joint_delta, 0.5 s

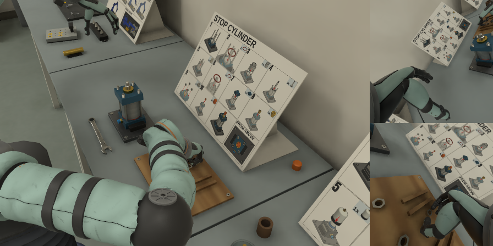R joints 84 68 -84 119 61 -63 88, 526 -159 8, 0 0 -100, 95 30 0, 12, tips 14 22 91, 14 57 92, 5 36 62. L joints 84 111 -59 123 117 -63 37, 470 330 213, 0 0 -100, -94 34 0, 74, tips 12 4 105, 20 -82 105, 6 -83 105. Torso joints 165. Camera 221 -711 687, 36 68 -64, 88 -47 0

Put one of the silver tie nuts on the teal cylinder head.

R496498500497495503500493t500505500i500495500m500500500 L500500500500500500500501t500500500i500501500m500500500
